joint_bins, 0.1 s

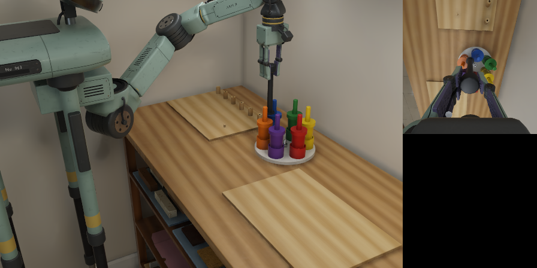R joints -30 123 75 74 -120 -111 -147, 721 -132 269, 0 0 -100, 100 4 0, 31. Torso joints 611. Base. Camera -53 -1269 747, 37 81 -45, 90 -43 -3

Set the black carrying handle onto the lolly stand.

137 126 134 121 130 129 126 32 128 128 128 128
